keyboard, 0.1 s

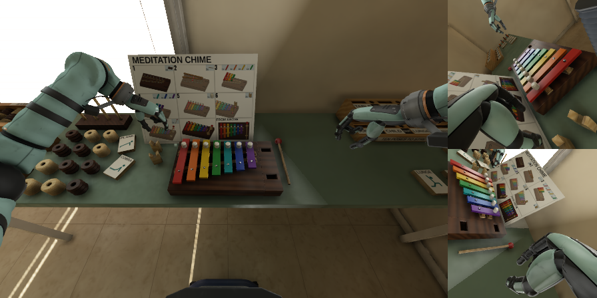R 303 282 264, 0 100 0, -57 0 82, 13, tips 13 21 105, 13 57 106, 5 37 62. L -216 343 376, 3 100 2, -100 3 -5, 27, tips 13 -12 105, 13 -67 106, 5 -37 63. Base. Head 0 34. Camera 1234, 0 77 64, 100 0 0

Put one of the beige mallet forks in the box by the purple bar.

L> a8 f10 s2 e1
